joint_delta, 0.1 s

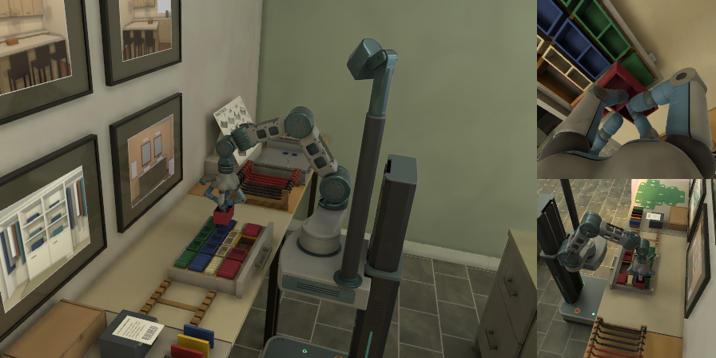R joints 94 -100 28 95 0 57 89, 463 -129 905, 1 0 -100, 9 -100 0, 0, tips 0 -8 156, 21 0 125, 0 11 158, -21 0 124. Torso joints 564. Base. Camera -83 1344 1749, 22 -88 -41, -96 -28 7

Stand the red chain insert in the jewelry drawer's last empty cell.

R546399453572501481574499t500505498i500500500m500494497r500500500 B500500500
